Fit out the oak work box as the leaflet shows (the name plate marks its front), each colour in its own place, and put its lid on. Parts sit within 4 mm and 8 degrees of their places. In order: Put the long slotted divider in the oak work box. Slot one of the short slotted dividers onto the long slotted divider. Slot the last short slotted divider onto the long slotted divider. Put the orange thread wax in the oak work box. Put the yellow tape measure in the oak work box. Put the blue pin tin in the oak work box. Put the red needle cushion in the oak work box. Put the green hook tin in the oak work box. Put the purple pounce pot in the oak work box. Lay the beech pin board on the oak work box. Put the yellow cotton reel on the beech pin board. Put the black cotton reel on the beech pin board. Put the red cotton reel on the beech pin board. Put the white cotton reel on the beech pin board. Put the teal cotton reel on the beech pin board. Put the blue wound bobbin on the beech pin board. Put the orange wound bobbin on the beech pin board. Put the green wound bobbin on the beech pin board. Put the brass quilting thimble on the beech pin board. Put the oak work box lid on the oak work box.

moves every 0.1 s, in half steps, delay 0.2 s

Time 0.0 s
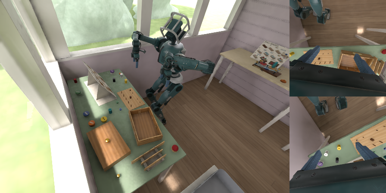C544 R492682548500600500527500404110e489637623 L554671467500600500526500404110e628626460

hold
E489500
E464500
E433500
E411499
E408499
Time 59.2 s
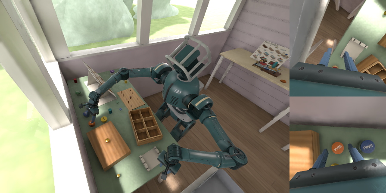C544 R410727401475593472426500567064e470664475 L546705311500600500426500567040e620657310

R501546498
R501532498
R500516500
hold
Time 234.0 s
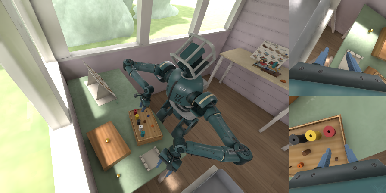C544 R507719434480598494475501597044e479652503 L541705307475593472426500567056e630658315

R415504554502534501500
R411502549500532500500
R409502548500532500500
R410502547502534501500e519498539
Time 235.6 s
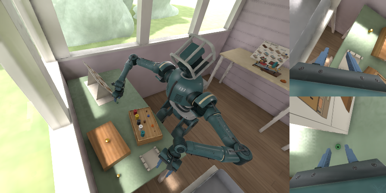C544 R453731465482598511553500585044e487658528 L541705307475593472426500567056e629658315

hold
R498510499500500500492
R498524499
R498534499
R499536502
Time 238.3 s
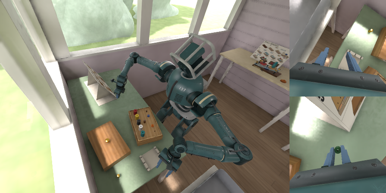C544 R460714458480598505524500597020e488652528 L541705307475593472426500567056e629658315

R575494432500472500500
R574500430500472500500
R575500428500472500500
R577500429498472499500
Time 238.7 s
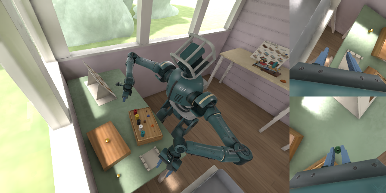C544 R474711445479598501504499600020e484650521 L541705307475593472426500567056e629658315

R576502431498472499500e483488423
R576500431500472500500
R577500429500472500500
R577500429498474499500
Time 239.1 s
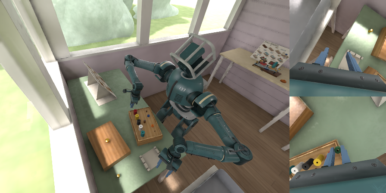C544 R493711428479598496480499598020e479647500 L541705307475593472426500567056e629658315

R576500431498474499500
R576500431500472500500e510494404
R577500429500472500500e517490403
R577500429498472499500
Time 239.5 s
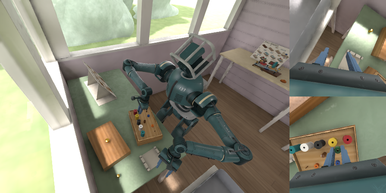C544 R511711412480598492460499592020e479646478 L541705307475593472426500567056e629658315

R576500431498472499500
R576502431500472500500
R575504432500472500500
R567510437498472499500
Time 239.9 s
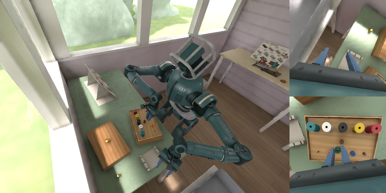C544 R526711398482598488443500582020e484646462 L541705307475593472426500567056e629658315

R555516449498476499500
R535520467498482499500
R518520485500488500500
R505512496500494500500
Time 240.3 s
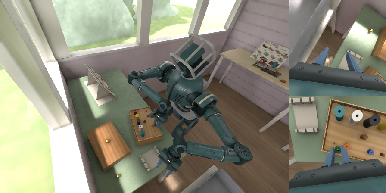C544 R539714386485598485428500570020e492648446 L541705307475593472426500567056e629658315

hold
hold
hold
hold
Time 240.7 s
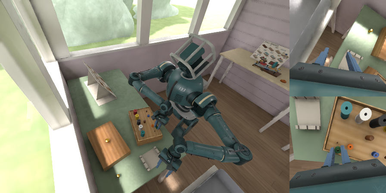C544 R541716385486598484426500567020e494650444 L541705307475593472426500567056e629658315

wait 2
R490508489
R482514483
R486520485
R493522491
R498522496
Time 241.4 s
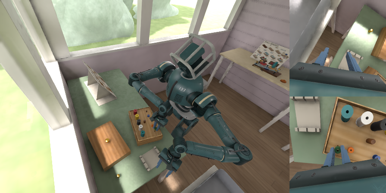C544 R538718382486598484426500567020e493651443 L541705307475593472426500567056e629658315

R498520499
R500520500
R500518500
R500510500
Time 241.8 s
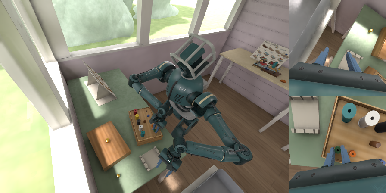C544 R538724382486598484426500567020e494654443 L541705307475593472426500567056e629658315

hold
hold
R500502500500500500510
R500502500500500500507
hold
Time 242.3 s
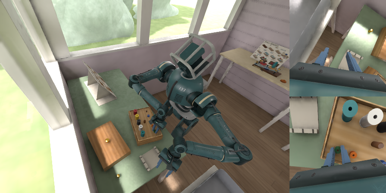C544 R538725382486598484426500567020e494655443 L541705307475593472426500567056e629658315

hold
R500490500500500500514 L488504500500502500488
R500474500 L469510501500508500500
R490466508 L443520502500514500500
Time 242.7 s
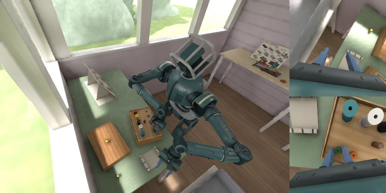C544 R538725382486598484426500567027e494655443 L541705307475593472426500567055e629658315

R479468525 L419528503500518500500
R463474543 L403534503500522500500
R446480564e460476572 L397536502500524500500
R436484574 L397534502499526502500
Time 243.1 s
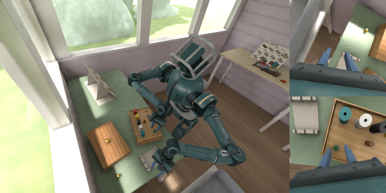C544 R534718385485598484426500567041e490651449 L526710308472593476434500575044e614661314

R433488579501500498500 L397534502499526502500
R433492579 L397536502499524502500
R433490579 L396536504499524502500
R433490579 L403532503499524502500
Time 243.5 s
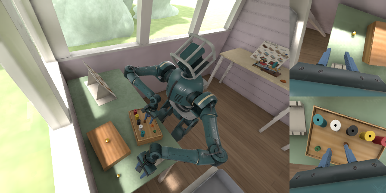C544 R520715402486598484426500567041e480648471 L504718308468593482450500586044e594664317

R433490579 L413528502499522502500
R435490580e503496613 L430524501499516502500
R434490580e513496612 L451516501499510502500
R433490579 L472508500499506502500
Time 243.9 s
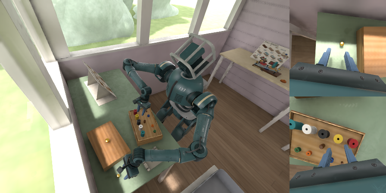C544 R505712419486598484426500567041e479647497 L483726309465593488465500594044e575668325

R433490579
R433488579
R433488579
R433490579
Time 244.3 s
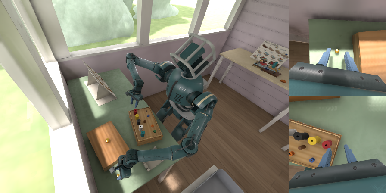C544 R492711435486598484426500567041e483649516 L478727309465593489469500595044e571669327

R433490579 L498500499
R433490579500500500500
R436490578
R438492575
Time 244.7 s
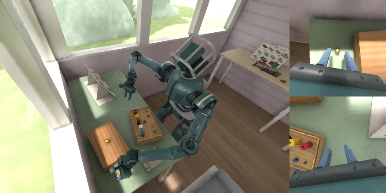C544 R475708454486598484426500567041e496653540 L478727309464593489469500595044e571669327

R443492566
R455494553
R470494536
R483496520
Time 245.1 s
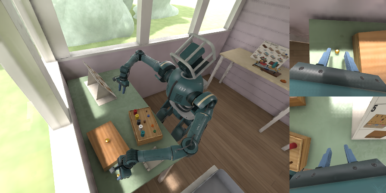C544 R463706469486598484426500567041e502655546 L478727309464593489469500595044e571669327

hold
hold
hold
hold
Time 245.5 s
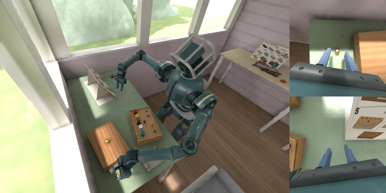C544 R459705474486598484426500567041e504655548 L478727309464593489469500595044e571669327

L499518502500502500490
L499536502
L499546502
L499544502
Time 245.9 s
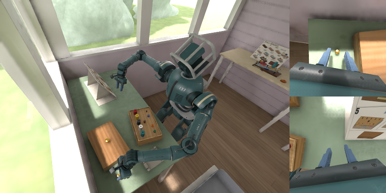C544 R459705474486598484426500567041e504655548 L478730309464593489470500595040e571670327

L499538502
L500528500
L501516498
hold
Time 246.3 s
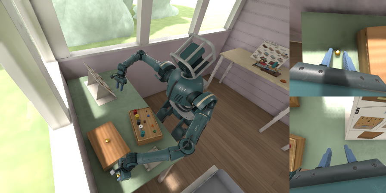C544 R459705474486598484426500567041e504655548 L478739309464593489470500595034e570674329

hold
L500498500500500500466
L500500500
hold
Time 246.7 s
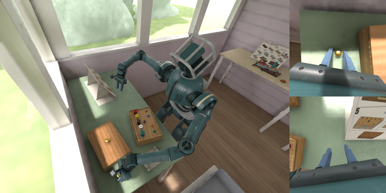C544 R459705474486598484426500567041e504655548 L478740309464593489470500595034e570675329

hold
hold
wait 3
L500480500
L500458500500504500500
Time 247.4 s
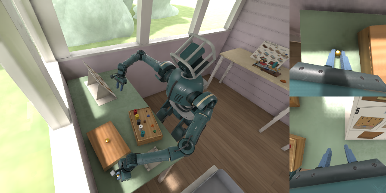C544 R459705474486598484426500567041e504655548 L478740309464593489470500595018e570675329

L502432501500508500500
L503414506500512500500
L507408523500516500500
L514414539500518500500e521456480
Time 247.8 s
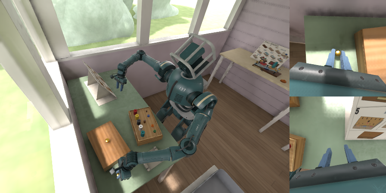C544 R459705474486598484426500567041e504655548 L478731309464593490472500596018e571671327

L525434561500520500500
L534458580500518500500
L537480591500516500500
L538494594501516498500
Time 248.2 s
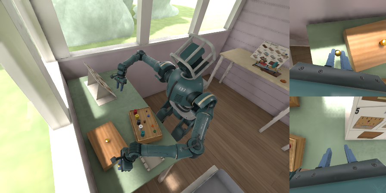C544 R459705474486598484426500567041e504656548 L482712320462592495487500599018e579662322

L538502597501516498500
L538502597501514498500
L538502597501514498500
L539502595502514501500
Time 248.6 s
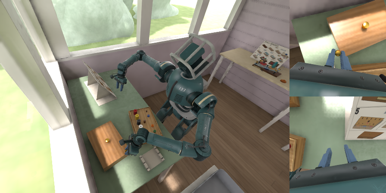C544 R459705474486598484426500567041e504656548 L491710341462592499499501600018e584661320

L539504595502514501500
L539502595501514498500
L538500597501516498500
L537500596500516500500e479496508
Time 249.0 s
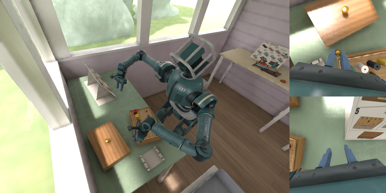C544 R459705474486598484426500567041e504656548 L498710359461592503508500600018e584662319

L539502595500514500500e471494513
L539502595500514500500
L539500595501514498500
L539500595501516498500
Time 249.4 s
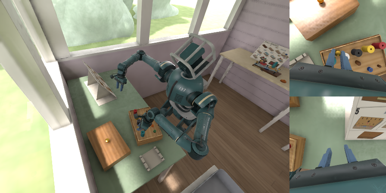C544 R459705474486598484426500567041e504655548 L508711383462592507521501598018e577662323

L538500594500516500500
L539502595500514500500
L539502595500514500500
L539504592502514501500e443498550
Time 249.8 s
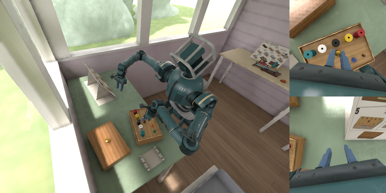C544 R459705474486598484426500567041e504655548 L515710401463592511531501595018e569662328

Re501496498 L535510583503514499500
L528516570501514498500
L519520546500510500500
L508522521500506500500
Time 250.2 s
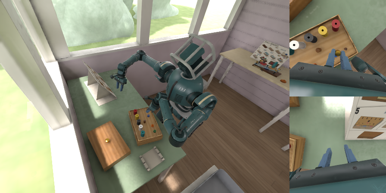C544 R459705474486598484426500567041e504655548 L524712423465592516542500591018e554663342

L503514506
R500500500
hold
hold
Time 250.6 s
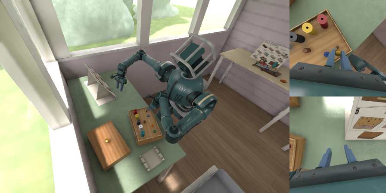C544 R459705474486598484426500567041e504655548 L526716428465592517545500589018e552665344

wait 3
L488508505
L476516509
L479522508
L488522505501500503500
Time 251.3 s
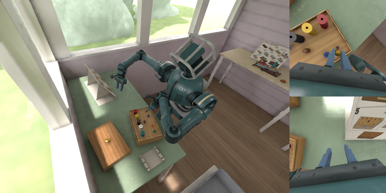C544 R459705474486598484426500567041e504655548 L525717428466592517545500589018e552666345

L495522501
L500520500
L500518500
L500518500
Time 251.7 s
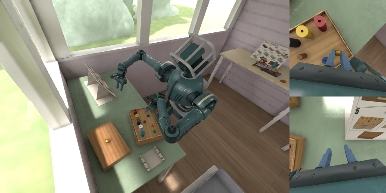C544 R459705474486598484426500567041e504655548 L522722429465592518545500589018e552669345

L500512500
hold
hold
L500500500500500500510
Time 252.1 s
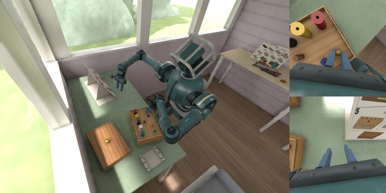C544 R459705474486598484426500567041e504655548 L522725430465592518545500589018e552670346

L500500500500500500507
hold
hold
L500490500
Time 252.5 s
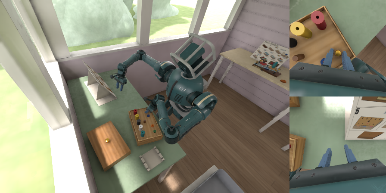C544 R459705474486598484426500567041e504655548 L522725429465592518545500589025e552670345

L500472500
L496454495500498500519
L490440489500492500500
L474440473501488498500
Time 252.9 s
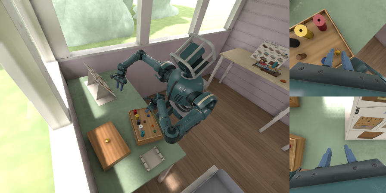C544 R459705474486598484426500567041e504655548 L522719429464592517545500589027e552667345

L453454454499484497500
L439470438500482500500
L431486432500484500500
L428496430500484500500
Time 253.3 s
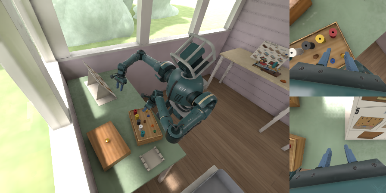C544 R459705474486598484426500567041e504655548 L514709422464592514536500593044e553662342

L428498430500484500500
L429500428500486500500
L429500428500486500500
L429500431500484500500e501490498
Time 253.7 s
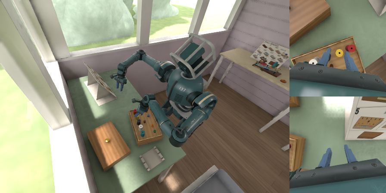C544 R459705474486598484426500567041e504655548 L499708406463592510524500597044e558662337

L429500431499484502500e500494500
L428498430499486502500e494500506
L429498428500486500500e489496510
L430500429500484500500e484500516
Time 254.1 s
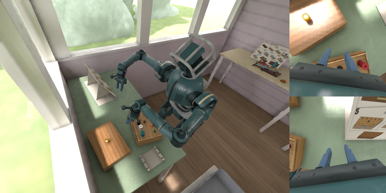C544 R459705474486598484426500567041e504654548 L481708388462592505512500599044e558661337

L429498431499484502500e482500519
L429500431499486502500
L429502431498486499500
L434506435498484499500
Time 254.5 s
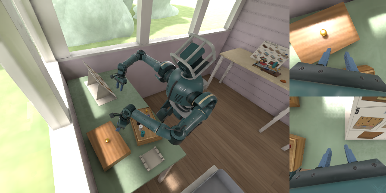C544 R459705474486598484426500567041e504655548 L467708374462593501502500600044e556661339

L443512443499486502500
L459518460499488502500
L478522478499492502500
L491518492499496502500
